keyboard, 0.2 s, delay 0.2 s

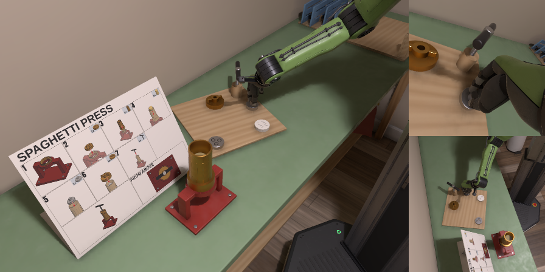R 173 754 990, 0 100 0, -4 0 100, 10, tips 15 31 125, 24 57 126, 6 56 125, -10 40 64. Base. Camera 796, 0 68 73, 100 1 0

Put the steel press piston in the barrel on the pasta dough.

> r13 s2 q4 x10 index -1 -1 0 ring 0 0 -1
